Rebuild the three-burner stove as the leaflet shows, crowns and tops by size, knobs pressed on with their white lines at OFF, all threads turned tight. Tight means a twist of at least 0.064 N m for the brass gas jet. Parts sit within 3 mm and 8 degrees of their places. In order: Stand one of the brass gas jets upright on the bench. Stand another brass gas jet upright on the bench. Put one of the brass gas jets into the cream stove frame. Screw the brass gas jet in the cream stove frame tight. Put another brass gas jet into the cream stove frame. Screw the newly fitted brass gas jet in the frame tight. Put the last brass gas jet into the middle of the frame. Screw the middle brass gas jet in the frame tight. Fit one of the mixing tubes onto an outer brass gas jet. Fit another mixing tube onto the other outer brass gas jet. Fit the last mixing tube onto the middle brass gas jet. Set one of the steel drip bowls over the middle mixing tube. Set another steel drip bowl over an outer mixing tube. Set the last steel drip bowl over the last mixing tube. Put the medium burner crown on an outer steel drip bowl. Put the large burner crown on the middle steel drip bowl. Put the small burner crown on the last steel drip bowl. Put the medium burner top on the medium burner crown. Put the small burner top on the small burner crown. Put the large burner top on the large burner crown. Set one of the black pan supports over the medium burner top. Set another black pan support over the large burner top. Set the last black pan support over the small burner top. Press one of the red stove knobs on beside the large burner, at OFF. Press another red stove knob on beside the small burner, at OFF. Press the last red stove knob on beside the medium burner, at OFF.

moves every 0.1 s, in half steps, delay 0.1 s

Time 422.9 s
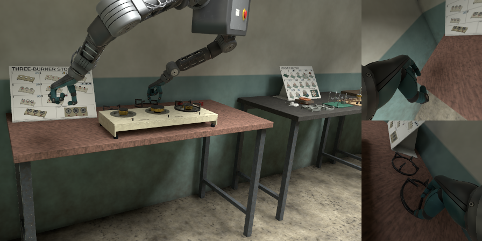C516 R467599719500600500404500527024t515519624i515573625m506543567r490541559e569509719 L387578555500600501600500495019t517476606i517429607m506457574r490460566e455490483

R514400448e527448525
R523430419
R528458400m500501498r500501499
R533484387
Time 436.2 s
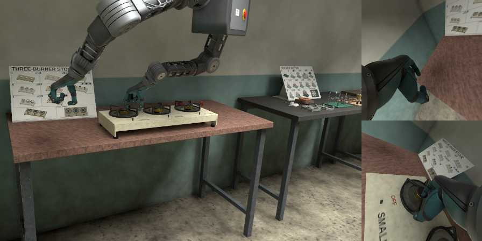C516 R447593628495600502403495525035t515512625i515581625m506543572r490540564e541537682 L386578555500600501600500495019t517476606i517429607m506457574r490460566e455490483

R500464500t500499500m500500501
R500474500
R500486500
hold
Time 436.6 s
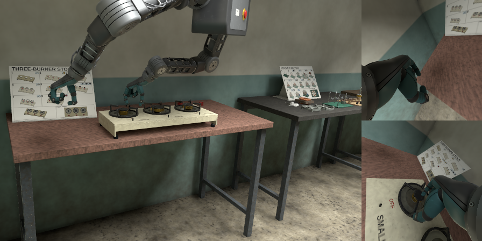C516 R447586628495600502403495525037t515511625i515583625m506543574r490540566e540536683 L386578555500600501600500495019t517476606i517429607m506457574r490460566e455490483

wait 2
Rt500499500i500501501m500500501
Rt500495500i502507501m499501511
Rt500486501i505515501m498510532
Rt500481499i506517500m499539547
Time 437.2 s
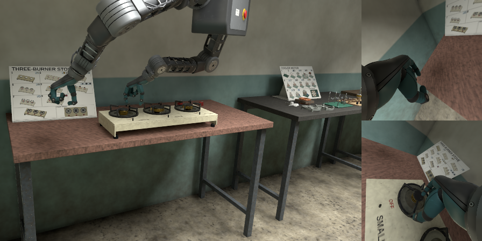C516 R447586628495600503403495526039t515510625i515585626m506543577r490540566e540536683 L386578555500600501600500495019t517476606i517429607m506457574r490460566e455490483

Rt500482498i506515498m501560539
Ri504508498m502546520
Rm502527502
Rm500511499
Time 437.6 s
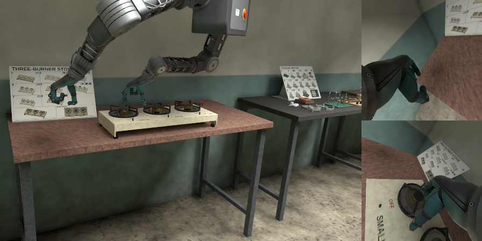C516 R447586628495600503403495525095t515489623i522603625m506595626r490540566e540536683 L386578555500600501600500495019t517476606i517429607m506457574r490460566e455490483

hold
hold
hold
hold
R507480511498510498500t500517502i501488501m500488500
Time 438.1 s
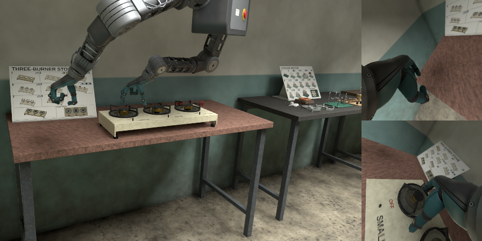C516 R447586628495600503403495525096t515487623i523605624m506606625r490540566e540536683 L386578555500600501600500495019t517476606i517429607m506457574r490460566e455490483

R515464524498520498500
R534470552500522500500t500515501i500488500m500489500
R551490577500518500500t500509500i500490500m500488500e554488550
R564500595500516498500t500510500i500489500m500488500e568478566
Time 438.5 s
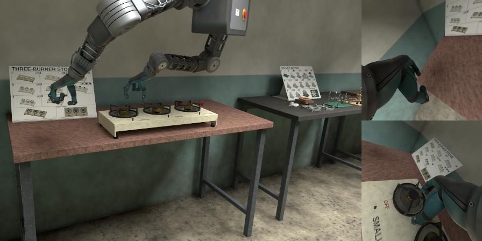C516 R450581633496600502406495535075t515504625i524593626m506594625r490540566e543536685 L386578555500600501600501495019t517476606i517429607m506457574r490460566e455490483

R564502599500514498500t500510500i500489500m500488500e572470566
R564502597500514498500t500503500i500496500m500495500e576464562
R566504597500514500500t500502500i500496500m500495500e575458560
R564504597500514500500t500498500i500499500m500499500e571452558
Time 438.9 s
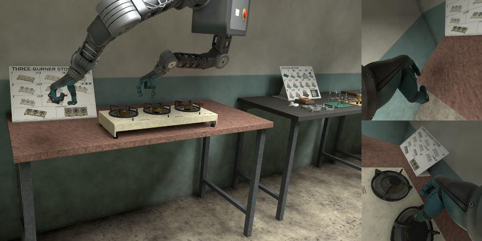C516 R462581652497600502411496544053t515513625i524581626m506581626r490540566e558530698 L386578555500600501600500495019t517476606i517429607m506457574r490460566e455490483

R564502597500514500500t500506499i500496499m500496499r500500499e569444556
R564502597500516498500t500502500i500499500m500499500r500500501e565438555
R566502597500516498500t500508499i500495500m500495499r500500499e562430551
R564504597500514498500t500499500i500501500m501500500r500500501e558424548
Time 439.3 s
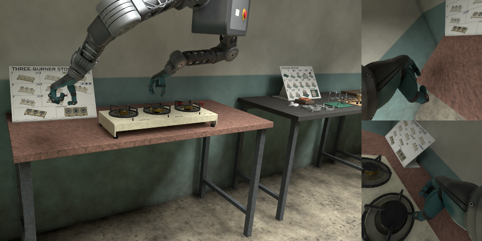C516 R475582671497600502415496553047t515516624i524578625m506578625r490540566e572519710 L386578555500600501600500495019t517476606i517429607m506457574r490460566e455490483

R564502597500514500500i500501500e554418546
R564502597500514500500i500502500e547414543
R564502597500514500500e539410540
R564502597500514498500e530406535
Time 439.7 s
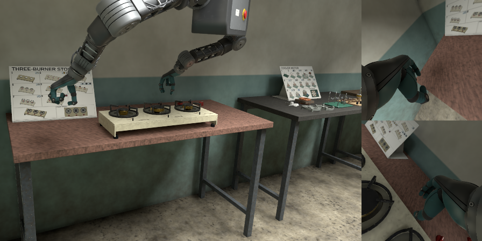C516 R488582691497600502421497561048t515516624i524578625m507578625r490540566e583503719 L387578555500600501600500495019t517476606i517429607m506457574r490460566e455490483

R564502597500516498500
R564502597500516498500
R564504597500514500500
R564502597500514500500
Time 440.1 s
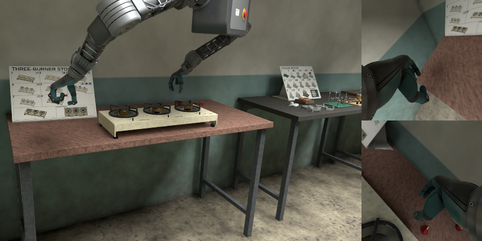C516 R501582710499600502428498569048t515515624i524578625m507578625r490540566e588484726 L386578555500600501600500495019t517476606i517429607m506457574r490460566e455490483

R564502597500514500500
R564502597500516500500
R566502597500516500500
R564502597500514500500
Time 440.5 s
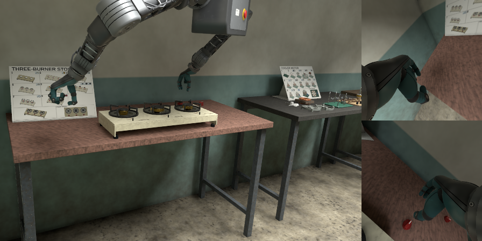C516 R513583730499600502435498576048t515515624i524578625m507578625r490540566e588468729 L386578555500600501600500495019t517476606i517429607m506457574r490460566e455490483

R564502597500514498500
R564502597500514498500
R566502597500516500500
R564502595500514500500
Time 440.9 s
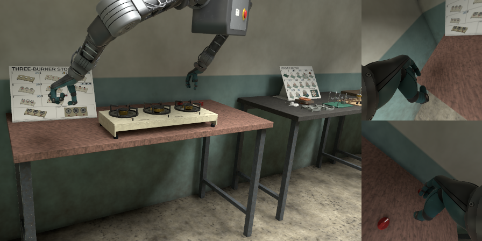C516 R526583750499600501443499582048t515515624i524578625m507578625r490540566e587458729 L386578555500600501600500495019t517476606i517429607m506457574r490460566e455490483

R564502595500514500500
R564502597500514500500
R564506597500516498500
R561520593500516498500
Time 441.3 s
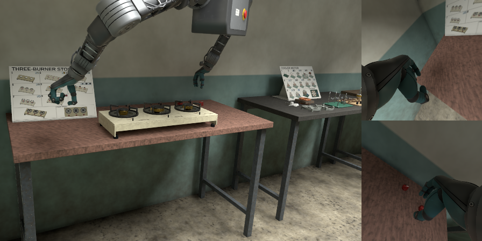C516 R538584769499600501451499587048t515515624i524578625m507578625r490540566e587455729 L386578555500600501600500495019t517476606i517429607m506457574r490460566e455490483

R556538584500518500500
R546568565500516500500
R529588545500516500500
R513588521500512500500
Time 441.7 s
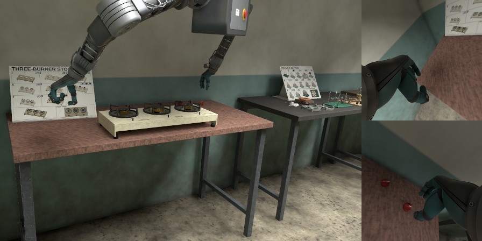C516 R550591786500600500462500592048t515515624i524578625m507578625r490540566e589465729 L387578555500600501600500495019t517476606i517429607m506457574r490460566e455490483

R503572506500510500500
R500540502
R498516500
hold
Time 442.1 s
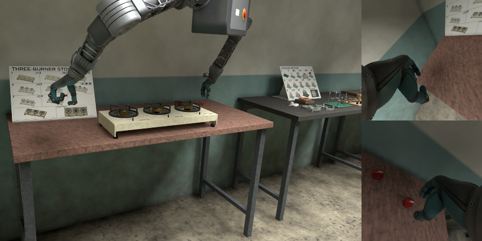C516 R551605789499600499468501595048t515515624i524578625m507578625r490540566e589482726 L386578555500600501600501495019t517476606i517429607m506457574r490460566e455490483

hold
hold
R482516500
R464530500
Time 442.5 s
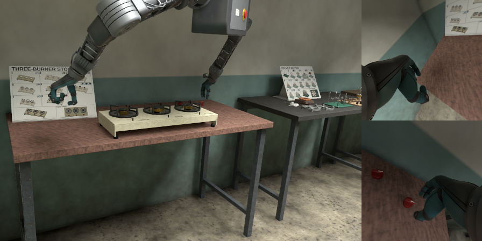C516 R551605789499600500468500595048t515515624i524578625m507578625r490540566e589482726 L386578555500600501600500495019t517476606i517429607m506457574r490460566e455490483

R460542499
R474542499
R490544501502498498500
R496540500
